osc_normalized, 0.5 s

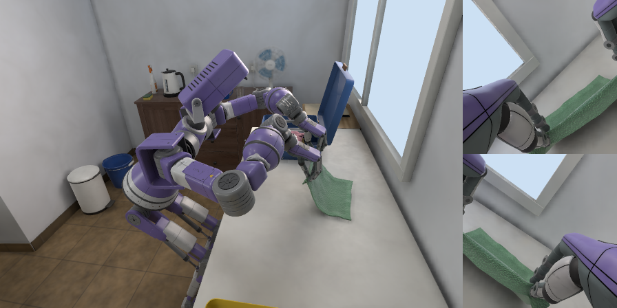R 555 -86 147, 12 -2 -99, 99 -5 12, 0, tips 16 40 125, 22 53 126, 2 49 125, -13 47 121. L 582 87 146, 13 -2 -99, -96 26 -13, 0, tips 15 -36 125, 21 -51 126, 2 -50 125, -13 -47 122. Base. Camera 499 -897 690, -23 84 -49, 97 22 -7

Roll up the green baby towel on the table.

[-0.111, -0.060, 0.409, 0.003, -0.044, 0.121, 1.00, 0.000, 0.000, 0.000, 0.000, 0.000, 0.000, 0.000, 0.000, 0.000, 0.000, 0.000, 0.000, -0.215, -0.051, 0.410, -0.006, -0.050, 0.129, 1.00, 0.000, 0.000, 0.000, 0.000, 0.000, 0.000, 0.000, 0.000, 0.000, 0.000, 0.000, 0.000, 0.000, 0.000, 0.000]
